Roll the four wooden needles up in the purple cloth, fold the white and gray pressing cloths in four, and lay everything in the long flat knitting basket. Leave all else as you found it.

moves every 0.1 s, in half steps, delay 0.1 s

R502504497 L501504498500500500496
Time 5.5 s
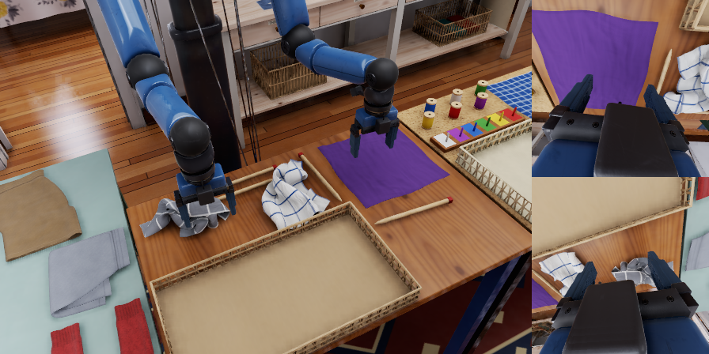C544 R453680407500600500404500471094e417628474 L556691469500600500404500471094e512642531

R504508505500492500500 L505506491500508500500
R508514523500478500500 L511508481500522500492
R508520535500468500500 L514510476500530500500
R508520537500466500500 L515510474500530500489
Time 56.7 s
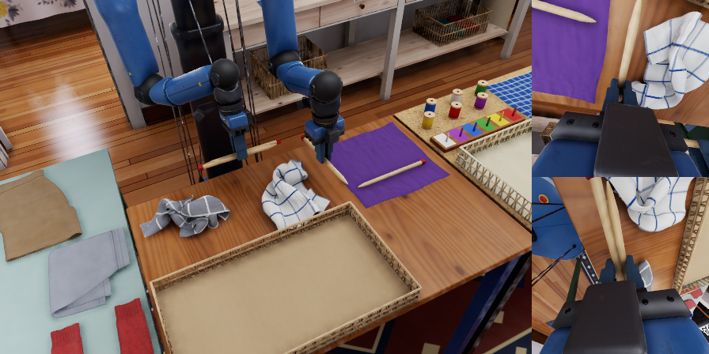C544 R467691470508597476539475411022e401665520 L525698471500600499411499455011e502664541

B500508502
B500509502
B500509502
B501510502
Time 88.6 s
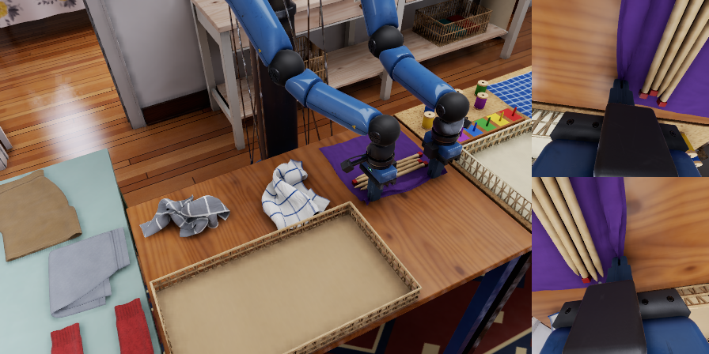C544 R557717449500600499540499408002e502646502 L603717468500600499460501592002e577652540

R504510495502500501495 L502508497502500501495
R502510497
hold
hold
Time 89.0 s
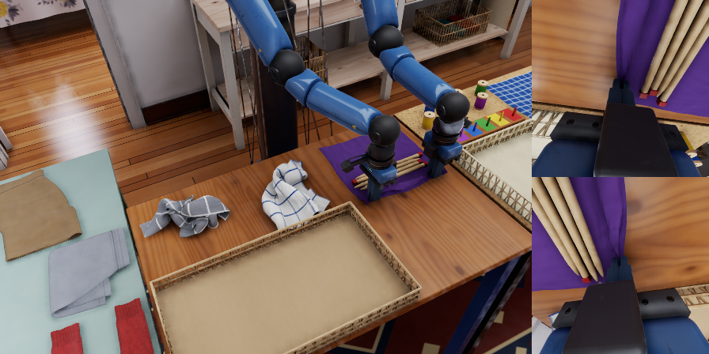C544 R557717449500600500540500408004e502646502 L603717468500600500460500592003e577652540

hold
hold
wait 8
R503498500492500497500 L500496500494500495500
R500486503486500495500 L498484506488500493500
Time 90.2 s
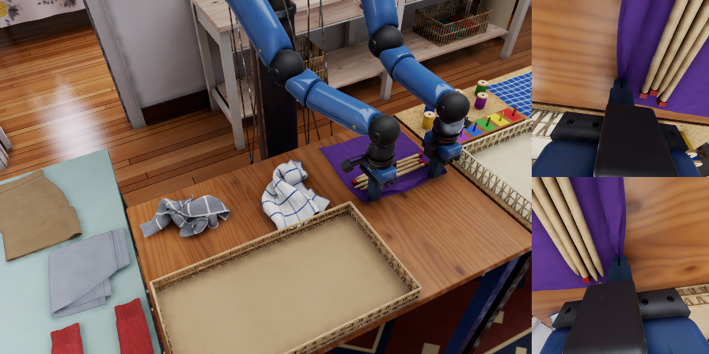C544 R557716449501600498540497408002e501648503 L603716468501600498460503592001e577653542

R498478506483500493500 L496478509483500493500
R497478508483500493500 L494478511483500493500
R496482509483500493500 L494482511483500493500
R496484509480500493500 L496484509482500491500
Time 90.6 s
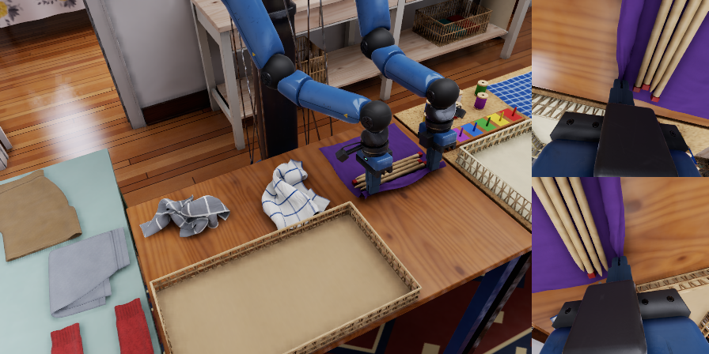C544 R555711451507599485539483410002e495655512 L601710471507599485461517590001e573659552

R497486510480500493500 L496486509482500491500
R496488512482500491500 L494488511480500493500
R495492514482500491500 L495492514480500493500
R494496515480500493500 L494494515482500491500
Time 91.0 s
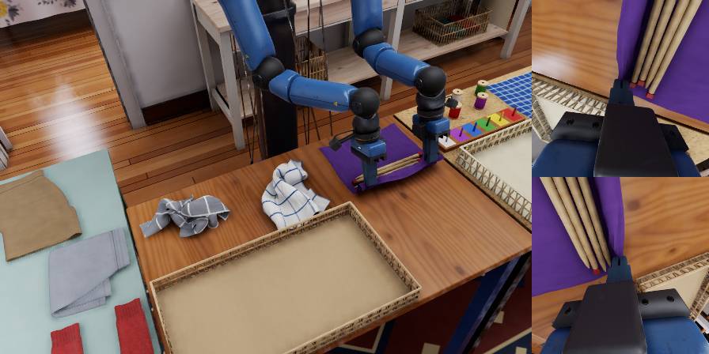C544 R554707455513595470538468413002e487660521 L600707474513595470462532587001e568663564

R494498515480500493500 L492498514482500491500
R495502516482500491500 L494504515480500490500
R494504515480500490500 L494506515480500490500
R494506515480500490500 L493504517480500493500
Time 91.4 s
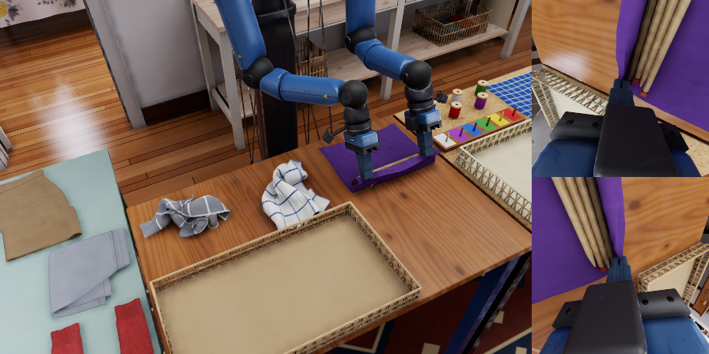C544 R552706459519588456535452419002e479663529 L598706478520588457465548581001e564665577

R494506515480498493500 L493504517480500493500
R494506515480498493500 L494506515482500491500
R494508515482500491500 L495510514482500491500
R495510514483502493500 L495510514483500493500
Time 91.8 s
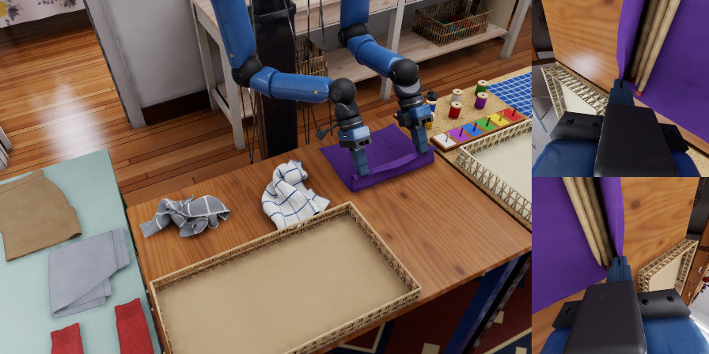C544 R551707463524579444532439427002e471665537 L597706482525579444468561573001e560666588

R495512514483502493500 L493514512483500493500
R495516514483500493500 L493516512483500493500
R494518511483498493500 L495518514483500493500
R494518511485498494500 L496518512485500494500
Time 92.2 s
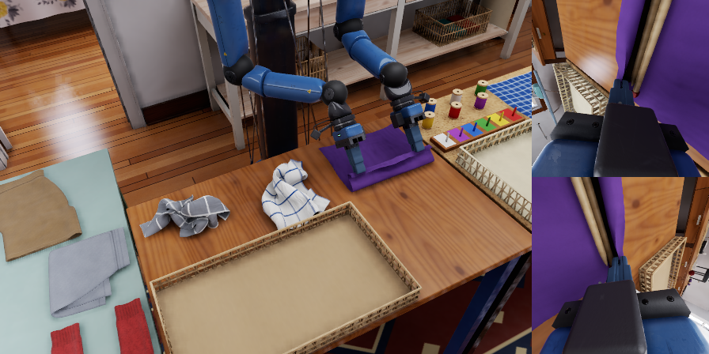C544 R549709466529569433528427437002e464666541 L595709486529569434472573563001e558665598

R498514506491500496500 L498514506491500496500
R502508501
hold
L501504498
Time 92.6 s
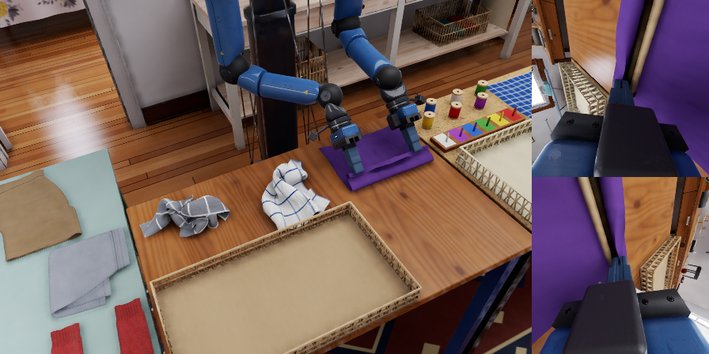C544 R549710467529566431526425439002e462666542 L595710486530567432474575561001e557664601

hold
hold
R500502500 L500504500
R500502500 L500504500
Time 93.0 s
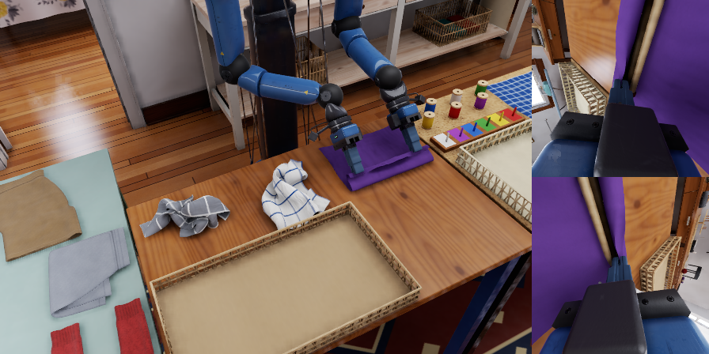C544 R549710467529566431526425439002e462666542 L594710487530567432473575561001e557664601

L500504500
R500504497
hold
hold
hold
